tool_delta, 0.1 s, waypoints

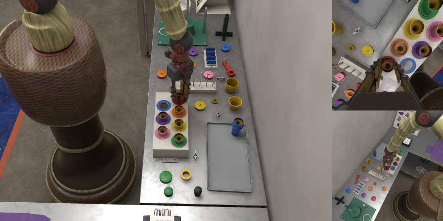R 50 1000 878, 0 100 0, -81 0 -58, 36. Camera 1093, 0 78 62, 100 0 0

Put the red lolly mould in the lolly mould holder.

R500500501500500500515
